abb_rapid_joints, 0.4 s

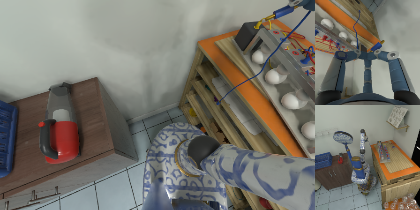R joints -37 -27 -25 72 -22 110 -36, 283 -97 1220, 38 -8 -92, 75 62 25, 0, tips 0 -6 134, 5 4 133, -7 5 135. Torso joints 334. Base. Head 3 63. Camera 3 154 1338, 45 2 -89, 5 -100 0
MoveAbsJ [-37.2,-26.9,-24.6,71.9,-21.7,110.0,-35.8], vmax, fine, tool0;
g_MoveTo 0.0;
Set_thumb [0.0,-6.5,134.1];
Set_index [4.7,3.6,133.3];
Set_middle [-6.8,5.2,134.6];
Set_torso [334.2];
Set_base [0.0,0.0,0.0];
Set_head [2.9,63.0];

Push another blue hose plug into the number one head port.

MoveAbsJ [-37.3,-26.9,-24.6,71.8,-21.7,110.2,-35.9], vmax, fine, tool0;
g_MoveTo 0.2;
Set_thumb [0.0,2.4,127.3];
Set_index [-4.2,-2.3,125.8];
Set_middle [4.6,-2.9,125.3];
Set_torso [379.0];
